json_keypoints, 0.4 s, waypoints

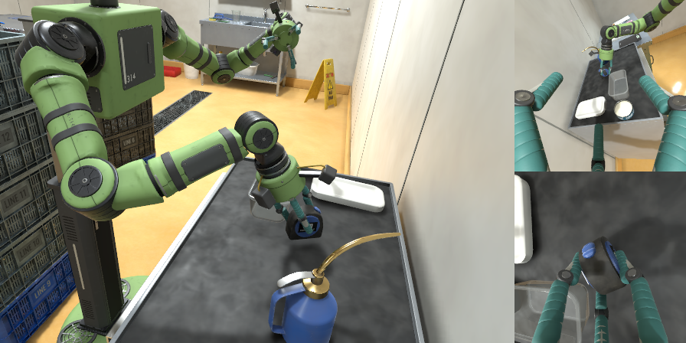R 594 -191 1017, 46 22 -86, 44 -90 0, 46. L 452 241 1279, 19 -96 -18, -98 -20 1, 102. Camera 609 -799 1448, -17 86 -48, 97 24 8
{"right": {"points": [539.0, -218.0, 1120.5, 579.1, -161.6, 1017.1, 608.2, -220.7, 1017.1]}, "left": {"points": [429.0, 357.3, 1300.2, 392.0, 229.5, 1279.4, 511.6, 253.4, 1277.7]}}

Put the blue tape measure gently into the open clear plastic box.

{"right": {"points": [527.7, -198.8, 1180.6, 541.8, -133.1, 1077.3, 586.9, -167.1, 1077.2]}, "left": {"points": [428.1, 357.5, 1300.5, 391.1, 229.8, 1279.6, 510.7, 253.7, 1278.0]}}
